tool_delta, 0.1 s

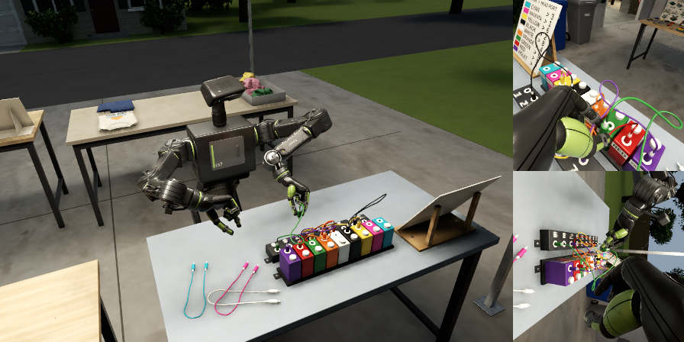R -96 668 846, 59 72 -36, 52 0 85, 13, tips 15 27 124, 15 66 125, 7 43 74, -10 40 66, -21 39 60. L 123 740 1013, -7 73 -68, -99 0 10, 0, tips 16 -37 125, 16 -60 126, 7 -45 64, -10 -43 57, -21 -42 52. Base. Camera 935, -2 49 87, 100 4 0

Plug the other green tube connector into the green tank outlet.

R500500499t500500500i499501500m500500499r500500500l500500500 L510485528509504491499t501491497i502510497m500500500r500500500l500501499 B500500500
